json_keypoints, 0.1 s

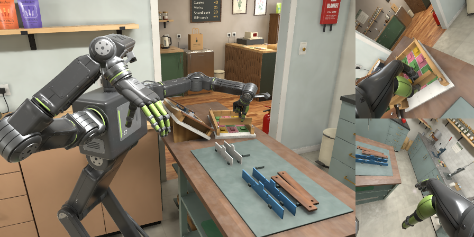R 361 -298 396, 0 0 -100, 100 0 0, 96, tips 15 -12 123, 21 106 124, 4 106 125, -13 107 122, -28 104 102. L 446 586 106, -10 -1 -100, 43 -90 -3, 6, tips 16 -34 125, 24 -56 125, 9 -55 125, -10 -43 56, -22 -42 51. Base. Camera 724 -896 687, -39 85 -36, 91 40 -3
{"right": {"points": [360.9, -298.3, 516.2, 302.6, -297.8, 396.4, 418.6, -297.7, 396.0], "thumb": [15.0, -12.1, 123.1], "index": [21.1, 105.7, 124.2], "middle": [4.0, 106.3, 125.3], "ring": [-12.5, 106.7, 121.6], "little": [-28.1, 104.4, 102.2]}, "left": {"points": [458.0, 588.1, 225.6, 451.8, 574.6, 105.8, 440.5, 598.2, 106.6], "thumb": [16.3, -34.0, 124.7], "index": [24.5, -55.6, 125.2], "middle": [8.6, -54.8, 124.9], "ring": [-10.2, -42.6, 55.8], "little": [-22.1, -41.9, 51.1]}, "base": [0.0, 0.0, 0.000]}

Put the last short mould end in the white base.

{"right": {"points": [360.7, -298.2, 516.3, 302.3, -297.7, 396.4, 418.3, -297.6, 396.1], "thumb": [14.9, -12.0, 123.1]}, "left": {"points": [457.1, 590.9, 223.1, 448.3, 578.5, 103.6, 439.8, 596.6, 104.1], "thumb": [18.0, -59.1, 114.7], "index": [21.8, -44.8, 120.8], "middle": [5.7, -42.8, 118.0], "ring": [-10.6, -42.1, 56.2], "little": [-21.4, -41.1, 51.0]}}
